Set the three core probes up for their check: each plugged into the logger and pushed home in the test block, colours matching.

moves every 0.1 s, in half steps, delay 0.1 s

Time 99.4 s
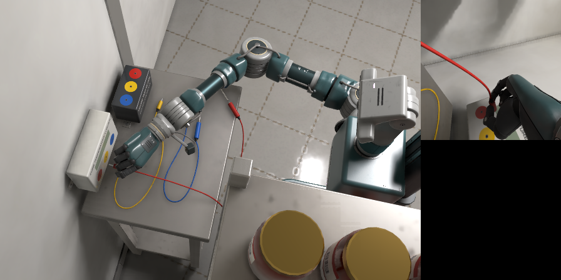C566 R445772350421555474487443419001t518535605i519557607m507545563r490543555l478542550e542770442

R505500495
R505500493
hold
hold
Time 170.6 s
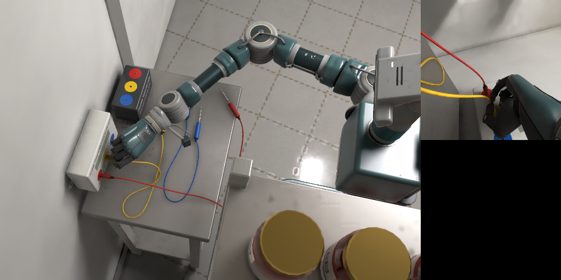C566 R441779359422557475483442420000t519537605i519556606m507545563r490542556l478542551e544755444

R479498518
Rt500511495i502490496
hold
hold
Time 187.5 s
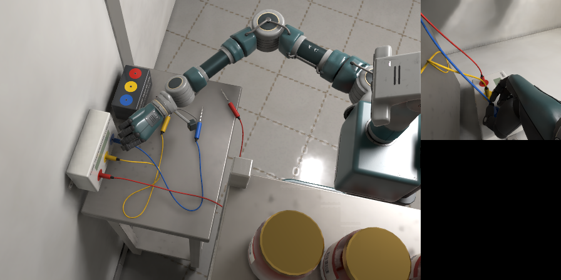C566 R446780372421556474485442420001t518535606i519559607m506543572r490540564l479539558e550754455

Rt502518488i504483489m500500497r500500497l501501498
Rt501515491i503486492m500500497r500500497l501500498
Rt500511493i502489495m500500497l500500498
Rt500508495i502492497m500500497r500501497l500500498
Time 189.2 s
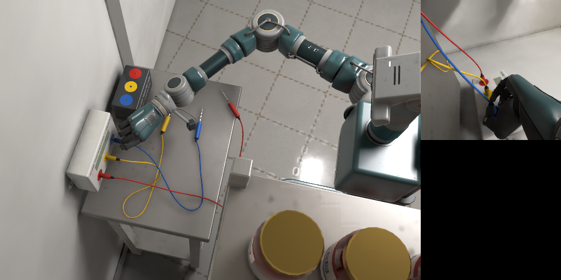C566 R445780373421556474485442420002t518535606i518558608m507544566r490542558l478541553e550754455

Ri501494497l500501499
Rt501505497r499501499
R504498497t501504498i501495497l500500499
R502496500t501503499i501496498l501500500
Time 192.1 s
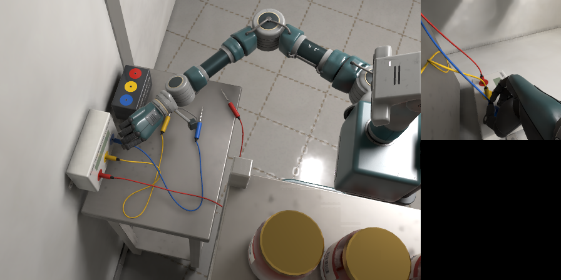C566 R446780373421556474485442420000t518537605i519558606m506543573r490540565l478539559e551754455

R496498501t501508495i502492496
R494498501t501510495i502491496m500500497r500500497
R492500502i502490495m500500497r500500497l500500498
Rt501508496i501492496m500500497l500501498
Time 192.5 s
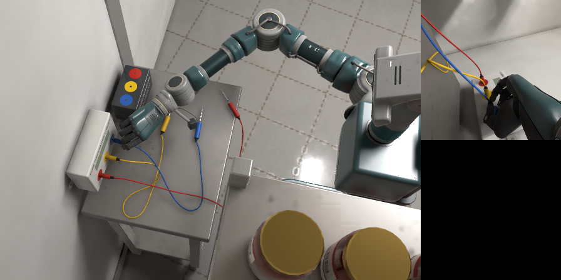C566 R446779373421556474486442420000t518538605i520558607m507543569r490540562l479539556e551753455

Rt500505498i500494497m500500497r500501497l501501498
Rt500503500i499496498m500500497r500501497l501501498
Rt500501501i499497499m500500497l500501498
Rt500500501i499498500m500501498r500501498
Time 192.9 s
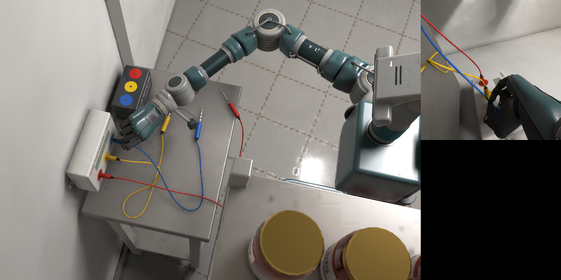C566 R446779373421556474486442420000t518538605i519558607m507543565r490541558l479541553e550753455

Ri500499500m500501500r500501500
R498500500t500501499m500500501
R502502500t500501499i500501501r500499501l501500501
R504502497t500500499i500502501
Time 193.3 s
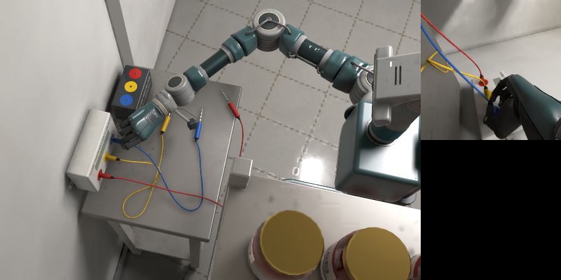C566 R446779373421556474486442420000t518536606i519557606m507544565r490542558l478541552e550753455

R505500495t500499500i500503501
Rt500497500i500504501
Rt500496500m500500502r500500501l500499501
R498498498t500496500i499503500m500499505r500500503l500498503
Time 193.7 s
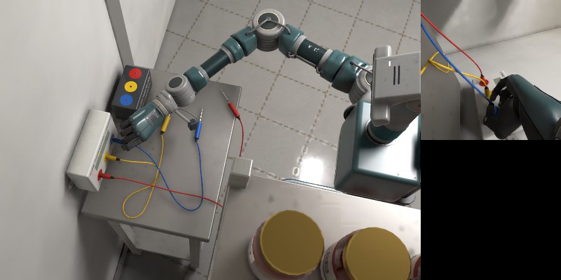C566 R446780373421556474485443420003t518535605i519561607m507544565r490541558l479541553e551754455

R492498500t500497501i499502500m500500506r500500504
R489500498t500498501m500500506l501498503
R489500498i499501501l500499502
R491500498m500500503r500500502l500500502
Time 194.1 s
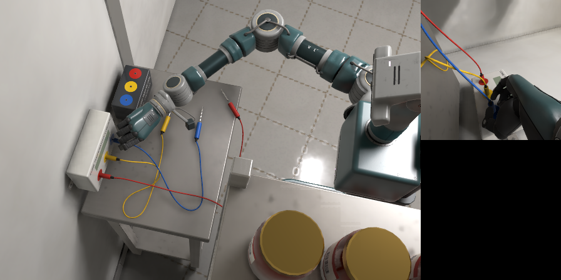C566 R444780373421556474485442420007t518531606i518563607m507543572r491540562l479539557e550753454

R494500499
Rt500499500r499500502l500500502
Rr499500502
Rl500500501
Rr500500501
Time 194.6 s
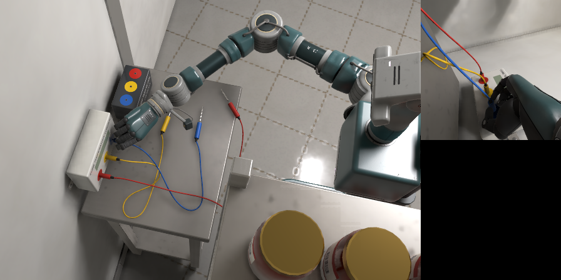C566 R443780373421556474485443419008t518530606i518564608m507543574r490540565l478538559e549753453

Rt500502501i500497500
Rt500504501i501495500
Rt500504500i501495500
Rt500503500i501495500
Rt500501500i500499500
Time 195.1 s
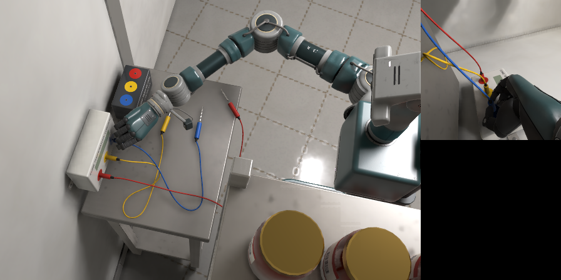C566 R443780373421556474485442420003t518534607i519559608m507543574r490540566l478539559e549753453

Rt500502498i500495497m500500499r500500499
Rt501508495i502491494m500500497r500500497l501501498
Rt502512493i503487492l501501497
Rm500500497r500500497
Rt501513494i501486493m500500497r500500497l501500498
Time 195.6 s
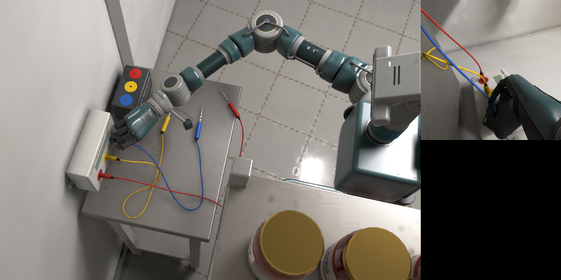C566 R443780373421556474485443420001t518535606i520558608m507543572r490540563l479539558e549753453

Rm500500497l501500498
Ri500487492m500500497r500500497l500500498
R503498495t502513493m500500497l500500498
Rm500500497r500501497l500500498
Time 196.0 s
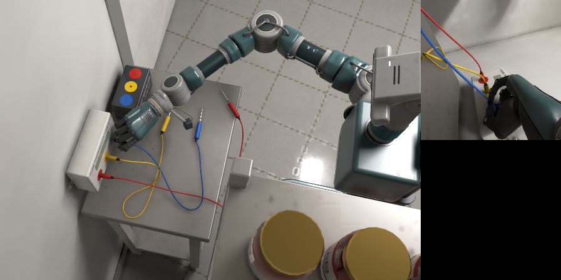C566 R443780373421556474485442420000t517535606i522556608m507543568r490540560l479540555e549753453

R500496500
R500496502t502510495i502491494m500500497r500501498l500501498
R500496502t501506497i501494496m500501498r500501498
Rm500501498
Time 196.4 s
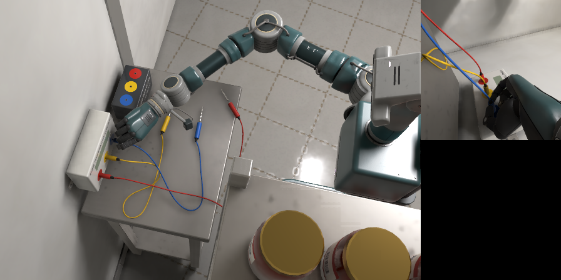C566 R443780373422556474486443419001t518534606i518557608m507543565r490541558l479540553e549753453

Rt501507497i502492496m500501499r500501499l500501499
Rt501509496i502491495r499502499
Rt501510495i502490494
Ri502489494
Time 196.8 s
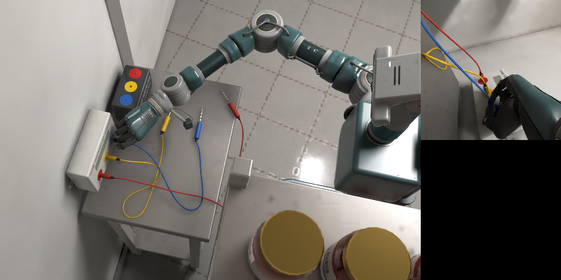C566 R443779373421556474485443419002t518534606i519557608m507545563r490542556l478541551e549753453

Rt501514492i502486491
Rt502520488i503481487
Ri501481486
R500496498t503521488i503480486
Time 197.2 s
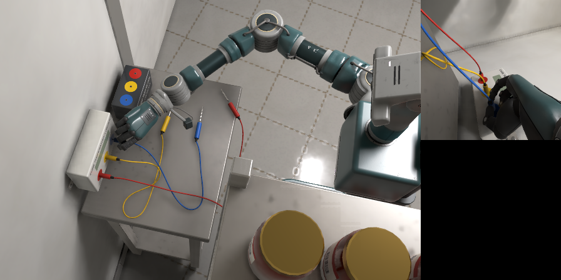C566 R443780373421556474485442420001t518535606i520557608m507545563r489543556l478541551e549753453

R496496501t503521487
R495498503
R493498506
R489498506
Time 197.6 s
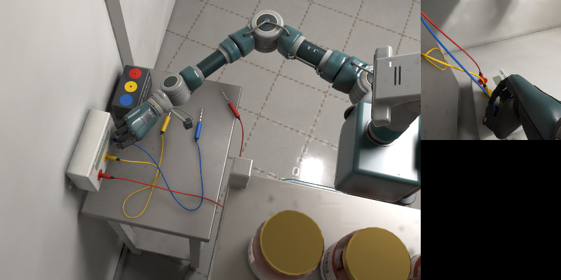C566 R443779373422556474486442419002t518534606i518557608m507545563r489543556l478541551e549752453

R487500507
hold
hold
hold
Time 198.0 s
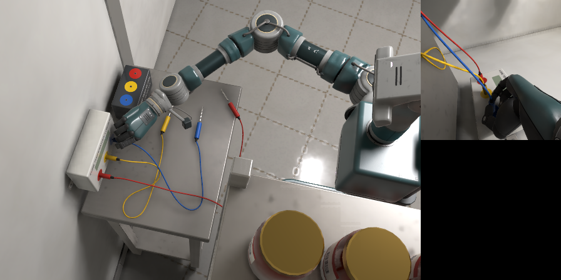C566 R442779373422556473486442420001t520535606i518557608m507545563r489543556l478541551e548752452

R495502505t500511495i502489494
R498502500t500499500i500499500
R502502500i500501500
R505502497t500498500i500501500
Rt500498500i500502499
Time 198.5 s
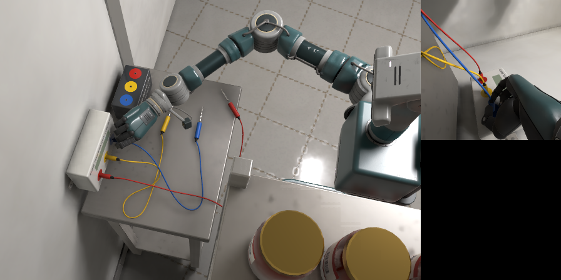C566 R442779373421556474485442420003t520534606i518558608m507545563r489543556l478541551e549752453

R505500495t500497500i500502500
R507500496t500497500i500503500
Ri499503500m500500502r500499501l500499501
Rt498500501m500499506r500499502l501498503
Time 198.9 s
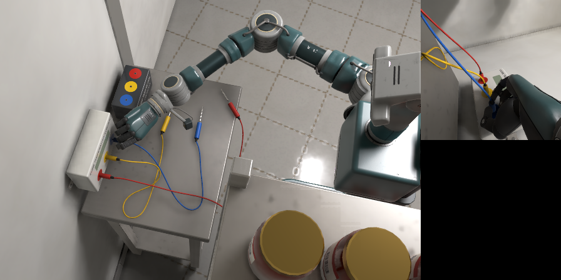C566 R443780373421556474485442420008t520530606i518561608m507545563r489543556l478541551e549753453

Ri500501500r500498506l501498505
Rt498501500m500500506r500499504
Rm500500506r500499507
Rl500500502
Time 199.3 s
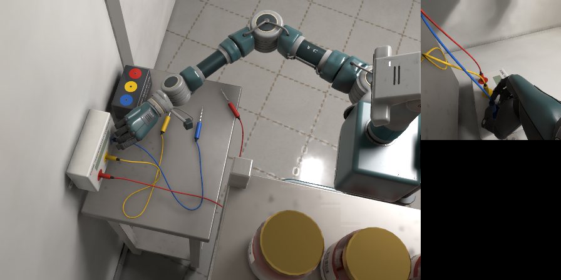C566 R443780373421556474485442420008t518531607i518563608m507544570r490541561l478539556e549753453

R508498498r500499503
R512498498r500500502l501500502
R514498497l501500502
R513498495r500500501
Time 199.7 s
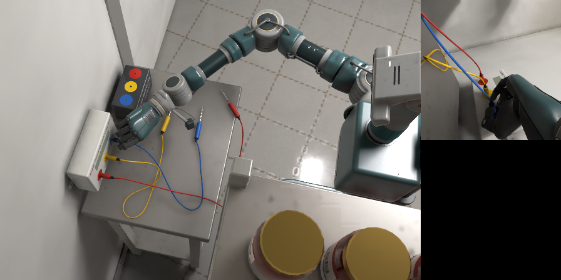C566 R444779373421556474485442420007t518531606i518563608m507544574r490540566l479539558e550753454

R511498496
R507498496l500500501
hold
R504500497
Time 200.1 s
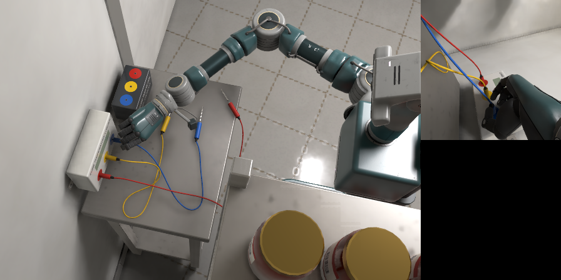C566 R446779373421556474485442420007t518531606i518563608m507544574r490540566l478539560e551753455

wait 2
Rt499503500i500497500
Rt500503499i501497499
Rt501513495i502488494m500500498r500500498l501500498
Rt500502500i500499500m500500501r500499500l501500500
Rt501508496i501492496m500500499r500500498l500500499
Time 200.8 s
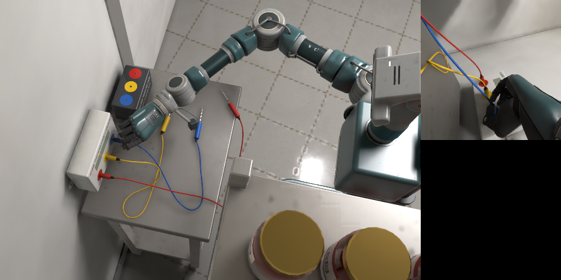C566 R446779373421556474485442420000t518537604i519557606m507544573r490540565l479539559e551754455

Rt502513492i503487492m500500497r500500497l500500497
Ri503487492l501500497
Rt501510494i502489494m500500497r500500497l501501497
R500500498t500507497i501491497m500500497r500500497l501501498
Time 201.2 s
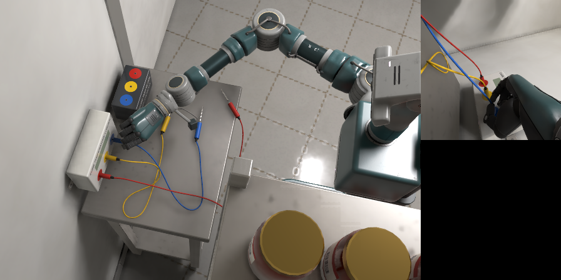C566 R446779373421556474485442420000t518538605i519557606m507544570r490540563l479539556e551754455

R498500498t500505498i501494498m500500497l500501498
R496500501t500504499i501495499m500500497r500500497l500500498
R494500501t500503499i501496499m500500497l500500498
R492500502t499502499i500497499r500501498l500501498
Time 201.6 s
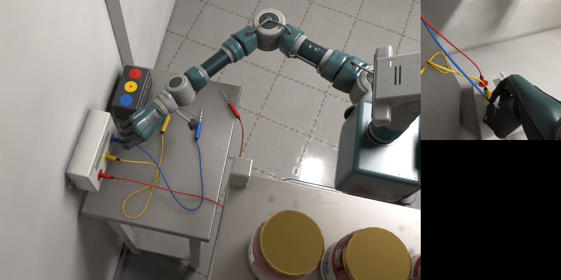C566 R446779373421556474486442419000t518537605i519556607m507544566r490540559l479540553e551753455

Rt499501500i500498499m500501499l500501500
Rm500500501r500501500
R496500503i500499500m500500503r500501502l501500502
Rt499500501m500500504r500500503l501499503
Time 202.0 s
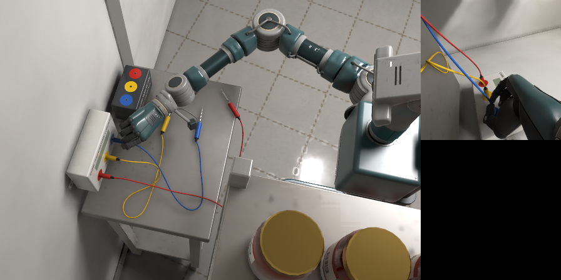C566 R446779372421556474486442419000t519537605i519556607m507544566r490541558l478541553e550753455

Rm500500502l500500502
R495500503i500499500m499500502r500500502l500500502
R493500504i500501500m499499503r500500502l500499503
R491500504m500499504r500501503
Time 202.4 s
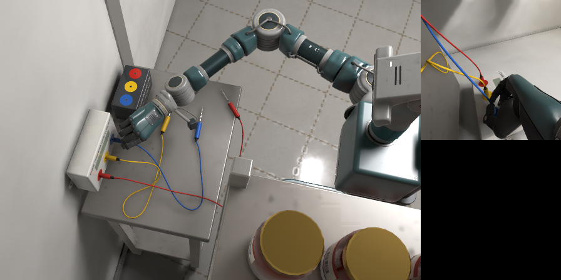C566 R446779373422556474486442419000t519537605i519556607m506544569r490541562l478540556e550753455

R489500506i500501501m500499504r500500502l500499503
R489502506t498499502i499501501m500500502r500500502
R487502507t498501500i500498500m500501501r500499502
Rt499505498i501494498m500501498r500499499l501500498
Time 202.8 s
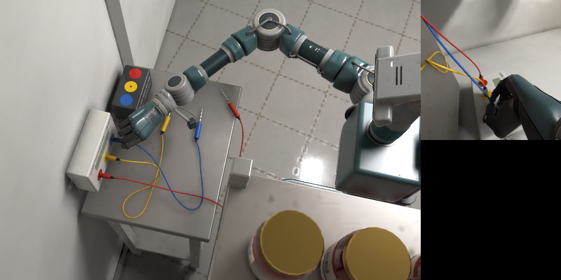C566 R446779373422556473486442420000t519538605i519557607m506543573r490541565l478539559e550753455

R486502509t500509495i502490495m500500497r500500497
Rt500511495i502489495m500500497l501501497
Rm500500497r500500497l501500497
Rt499511494i501489494m500500497r500500497l500500498
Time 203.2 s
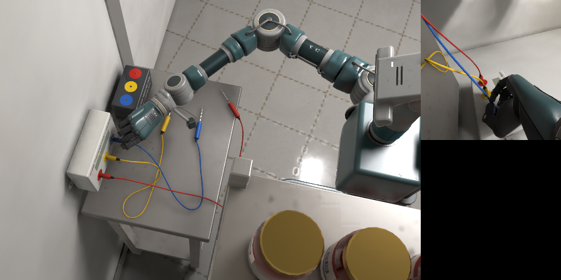C566 R445779373422556473486442419000t521538605i520556606m506543570r490541562l479540556e550753454

Ri500489495m500500497l500500498
Rt497509496i499491496m500500497r500500497l500500498
R489502506m500500497l500501498
R487502507t498508496m500500497r499501497l500501498
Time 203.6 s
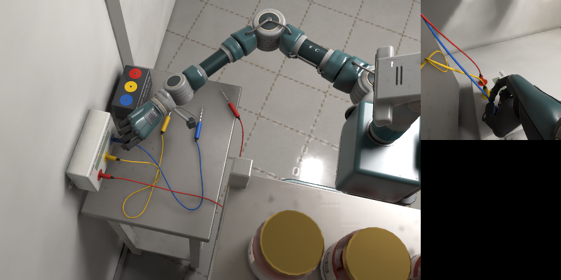C566 R445779373422556473486442419000t521539605i520556606m506543566r491541559l479540554e550753454

R484504509m500501498
R482504512t498507496i501492497l500501499
R482504514m500501499r500501499l500501499
R484504511t499509495i502491496m500501499
